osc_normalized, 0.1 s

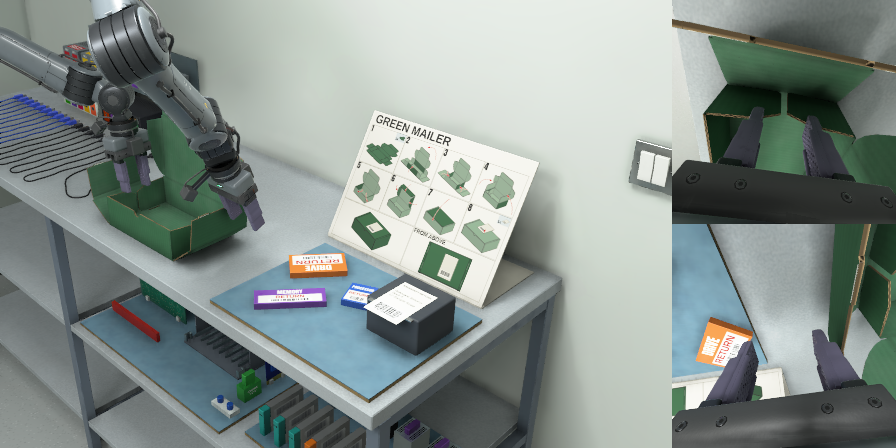R 256 -324 965, 35 7 -94, -18 98 1, 60. L 169 37 930, 4 -14 -99, 98 18 1, 44. Base. Camera -453 -1580 1701, 53 71 -47, 80 -60 1

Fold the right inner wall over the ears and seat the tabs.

[-0.019, 0.101, 0.006, 0.031, -0.015, 0.014, -0.28, 0.000, 0.000, 0.000, 0.000, 0.000, 0.000, 0.06, 0.000, 0.000, 0.000]
